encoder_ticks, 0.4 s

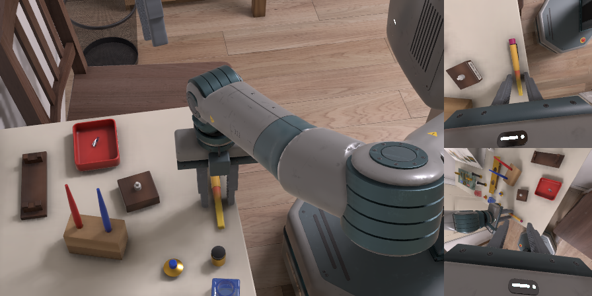R joints 99 28 -70 92 -67 86 -119, 597 -11 1062, -5 51 -86, 13 -85 -51, 50. L joints 115 35 -120 116 102 -69 156, 537 171 834, 0 1 -100, -99 13 0, 34. Torso joints 558. Base. Camera 681 789 1787, -15 -60 -79, -97 24 0
3177,2367,1249,3093,1291,3024,699,50,3359,2442,679,3365,3213,1268,3822,34,558,0,0,2048

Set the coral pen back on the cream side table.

3177,2367,1249,3093,1291,3024,699,50,3387,2447,698,3361,3250,1239,3807,34,558,0,0,2048
